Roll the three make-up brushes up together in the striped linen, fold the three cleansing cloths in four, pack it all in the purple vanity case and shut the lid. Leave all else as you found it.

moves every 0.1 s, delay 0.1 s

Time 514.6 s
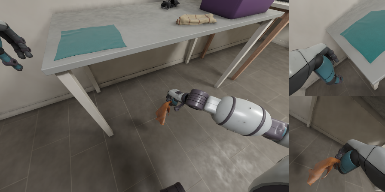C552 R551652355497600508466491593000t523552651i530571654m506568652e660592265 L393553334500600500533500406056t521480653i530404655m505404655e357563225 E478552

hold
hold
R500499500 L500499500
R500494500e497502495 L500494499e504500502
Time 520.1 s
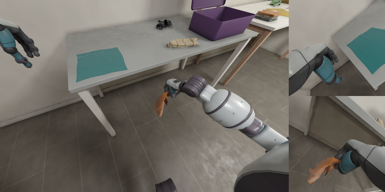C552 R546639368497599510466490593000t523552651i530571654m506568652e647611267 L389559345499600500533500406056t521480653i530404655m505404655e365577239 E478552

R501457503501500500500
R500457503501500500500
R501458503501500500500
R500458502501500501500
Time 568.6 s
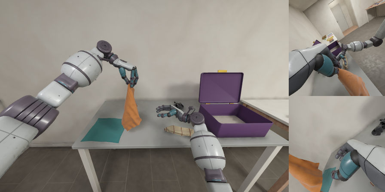C524 R530604413401517498498500600052t522522653i530594655m506594654e581639281 L484549406518598494402519504000t518450653i533441654m505437655e410550321 E500524

L502500496502517504500
L502500495503517504500
L502500495503517505500
L502500495503517505500
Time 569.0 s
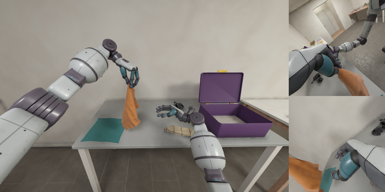C524 R530604413401517498498500600052t522522653i530594655m506594654e581639281 L484549404512599494405513529000t518450653i533441654m505437655e419544324 E500524

L502501495503517504500e515482504
L501500495503517504500e512480502
L500500495503516504500e511479502
L502500496503515504500e511481501
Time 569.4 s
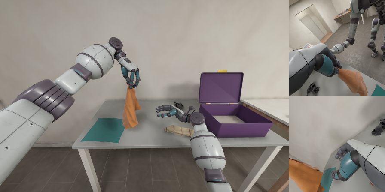C524 R530604413401517498498500600052t522522653i530594655m506594654e581639281 L484550402505600497415506552000t518450653i533441654m505437655e425538326 E500524

L502500496502513503500e508482500
L501501497501510503500e505482499
L500498498501508502500
L500500499501504501500e502493499
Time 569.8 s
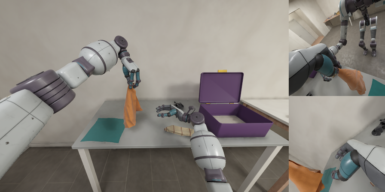C524 R530604413401517498498500600052t522522653i530594655m506594654e581639281 L485549400500600499425500567000t518450653i533441654m505437655e428529326 E500524

L500500500
hold
hold
hold
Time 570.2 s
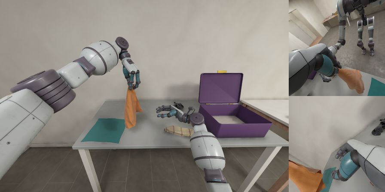C524 R530605413401517498498500600052t522522653i530594655m506594654e581639281 L485551400500600500427500568000t518450653i533441654m505437655e429529326 E500524

hold
hold
L501498500
hold
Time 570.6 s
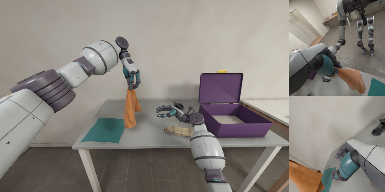C524 R530605413401517498498500600052t522522653i530594655m506594654e581639281 L485551400500600500427500568000t518450653i533441654m505437655e429529326 E500524

hold
hold
hold
hold
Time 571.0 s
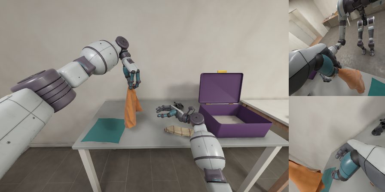C524 R530605413401517498498500600052t522522653i530594655m506594654e581639281 L485550401500600500427500568000t518450653i533441654m505437655e429529326 E500524

hold
hold
hold
hold
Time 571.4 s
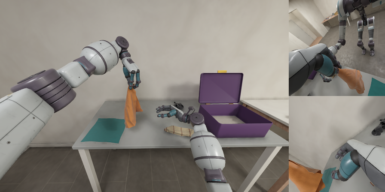C524 R530605413401517498498500600052t522522653i530594655m506594654e581639281 L485550401500600500427500568000t518450653i533441654m505437655e429529326 E500524

hold
hold
hold
hold
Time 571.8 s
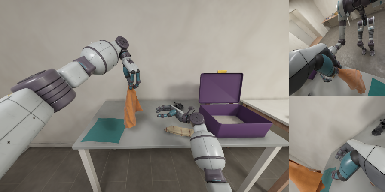C524 R530605413401517498498500600052t522522653i530594655m506594654e581639281 L485550401500600500427500568000t518450653i533441654m505437655e429529326 E500524

hold
hold
hold
hold
hold
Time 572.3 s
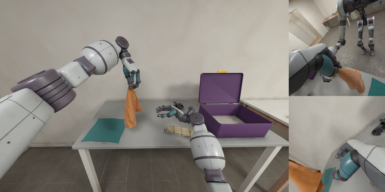C524 R530605413401517498498500600052t522522653i530594655m506594654e581639281 L485550401500600500427500568000t518450653i533441654m505437655e429529326 E500524

hold
hold
hold
hold
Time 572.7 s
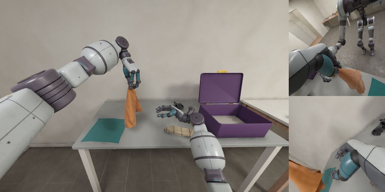C524 R530605413401517498498500600052t522522653i530594655m506594654e581639281 L485550401500600500427500568000t518450653i533441654m505437655e429529326 E500524

hold
R497494495500502499500t500504500i500496500m500497500e510505495
R493488489500504499500t500503500i500498500m500499500e519507489
R488483484500506498500t500511499i500493499m500497500e514508485 L500500499
R485479482500508498500t500501500i500498500
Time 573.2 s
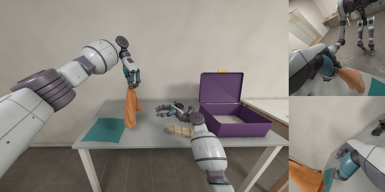C524 R529602411402518501501500600048t522524653i530592655m506593654e585640279 L485550400500600500427500568000t518450653i533441654m505437655e429528326 E500524

R482480482500508498500t500504500i500496500
R482484485500508498500t500497500i500501500m500499500
R482486488499508498500t500498500
R481488490499508498500i500502500e497504495
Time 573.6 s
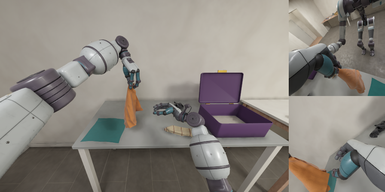C524 R522594404403521513513500599041t522528653i530588654m506591654e584644274 L485550400500600500427500568000t518450653i533441654m505437655e429528326 E500524

R480490493500508497500e503501497
R481493495500508497500e498502499
R480496498500506498500e496501501
R479498501500505499500e499498503
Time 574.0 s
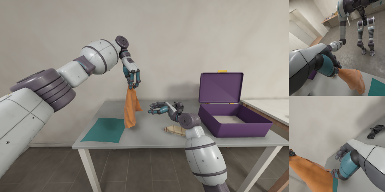C524 R514590401406525524525500597044t522526653i530590654m506591654e583645272 L485549400500600500427500568000t518450653i533441654m505437655e429528326 E500524

R479500504e498497505
R479503506e500496507
R479504507e504493509
R482504508e501494508
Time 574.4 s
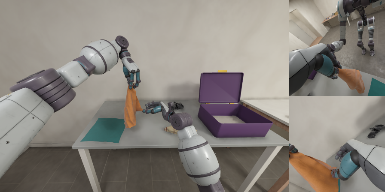C524 R505590403408526529529500596044t522526653i530590654m506591654e582644274 L485550400500600500427500568000t518450653i533441654m505437655e429528326 E500524

R486505507
R490504506
R494502503
R498501501
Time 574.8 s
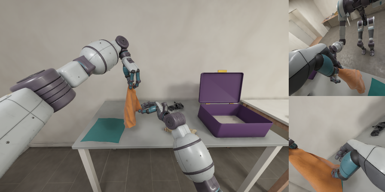C524 R499592405408526528529500596044t522526653i530590654m506591654e581643277 L485550400500600500427500568000t518450653i533441654m505437655e429528326 E500524

hold
hold
hold
hold
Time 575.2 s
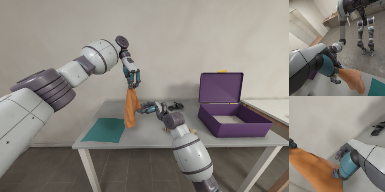C524 R498592406408526528529500596044t522526653i530590654m506591654e580643277 L485550400500600500427500568000t518450653i533441654m505437655e429528326 E500524

hold
hold
hold
hold
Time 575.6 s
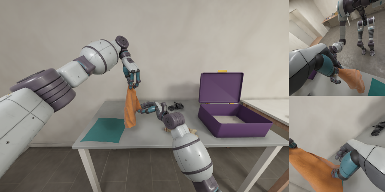C524 R499592406408526528529500596044t522526653i530590654m506591654e581643277 L485550400500600500427500568000t518450653i533441654m505437655e429528326 E500524

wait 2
R499500501i500499500m500499500
Rt500504500i500496500m500496500
R498501501m500496500
Ri500496500m500496500
Rt500503500i500496500m500496500
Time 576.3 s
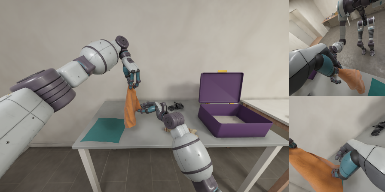C524 R498592406408526528529500596038t522529653i530587654m506588654e580643277 L485550400500600500427500568000t518450653i533441654m505437655e429528326 E500524

Ri500496500m500496500
Rt500503500i500496500m500496500
Ri500496500m500496500
Rt500503500i500496500m500496500
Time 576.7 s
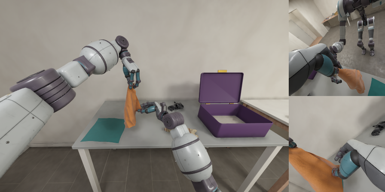C524 R498592406408526528529500596030t522532653i530582654m506583654e580643277 L485550400500600500427500568000t518450653i533441654m505437655e429528326 E500524

Ri500495500m500496500
Rt499503500i500495500m500496500
Rt499503500i500495500m500496500
Rt500503500i500495500m500496500
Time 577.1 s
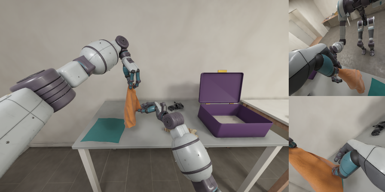C524 R498592406408526528529500596022t522534653i530576655m506578654e580643277 L485550400500600500427500568000t518450653i533441654m505437655e429528326 E500524

Rt500503500i500495500m500496500
Rt500503500i500495500m500495500
Rt500504500i500495500m500495500
Ri500495500m500495500
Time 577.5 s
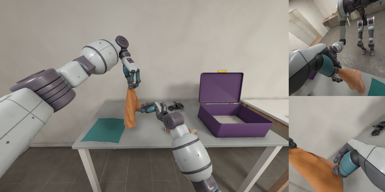C524 R498592406408526528529500596013t521538653i530570655m506573654e580643277 L485550400500600500427500568000t518450653i533441654m505437655e429528326 E500524

Rt500504500i500495500m500495500
Rt500504500m500495500
Rm500496500
Rt500504500i500495499m500495500
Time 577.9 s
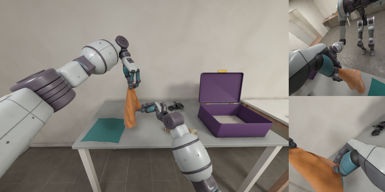C524 R498592406408526528529500596002t522543653i530565655m506566654e580643277 L485550400500600500427500568000t518450653i533441654m505437655e429528326 E500524

Rt500504500m500495500
Rt500504500
Rt500506500i500497499
Rt500506500
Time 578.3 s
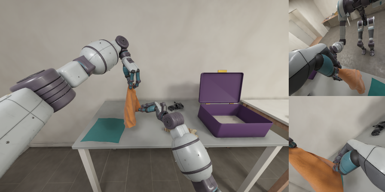C524 R498592406408526528529500596000t522544654i530563655m506561655e580643277 L485550400500600500427500568000t518450653i533441654m505437655e429528326 E500524

Rt500506498i500495498m500499499
Rt501516494i499487495m500495497
Rt502525490i499481492m501492496
Rt503528489i498480492m501492496
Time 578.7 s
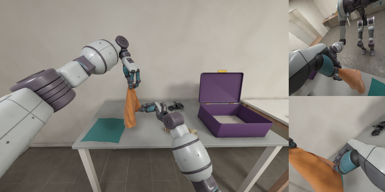C524 R498592406408526528529500596000t522546653i530563655m506559654e580643277 L485550400500600500427500568000t518450653i533441654m505437655e429528326 E500524

hold
Ri492485493
hold
hold
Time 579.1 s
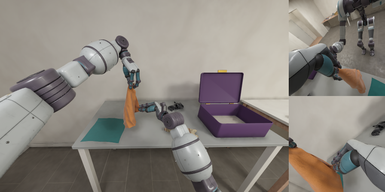C524 R498592406408526528529500596000t521547653i537559654m506559654e580643277 L485550400500600500427500568000t518450653i533441654m505437655e429528326 E500524

Ri492487494
hold
Ri492486493
Ri494484493
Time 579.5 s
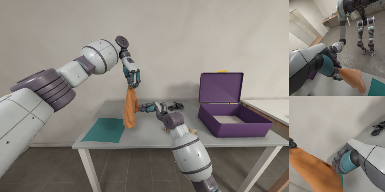C524 R498592406408526528529500596000t520548653i534560654m506559654e580643277 L485550400500600500427500568000t518450653i533441654m505437655e429528326 E500524

Ri498482492
Ri501481492
hold
hold
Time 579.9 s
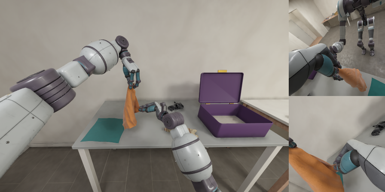C524 R498592406408526528529500596000t519548653i528561654m506559654e580643277 L485550400500600500427500568000t518450653i533441654m505437655e429528326 E500524

hold
hold
hold
hold
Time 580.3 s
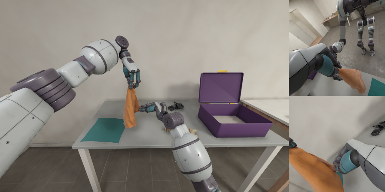C524 R498592406408526528529500596000t520548653i529561654m506559654e580643277 L485550400500600500427500568000t518450653i533441654m505437655e429528326 E500524

hold
hold
hold
hold
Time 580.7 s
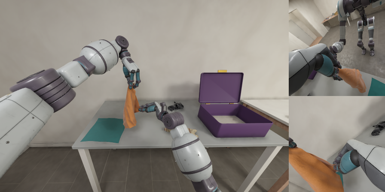C524 R498592406408526528529500596000t520548653i529561654m506559654e580643277 L485550400500600500427500568000t518450653i533441654m505437655e429528326 E500524

hold
hold
hold
hold
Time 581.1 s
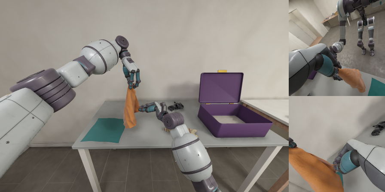C524 R498592406408526528529500596000t520548653i529561654m506559654e580643277 L485550400500600500427500568000t518450653i533441654m505437655e429528326 E500524

hold
hold
hold
R506497500499499497500 L500501500
R513495500499499493500 L499502500
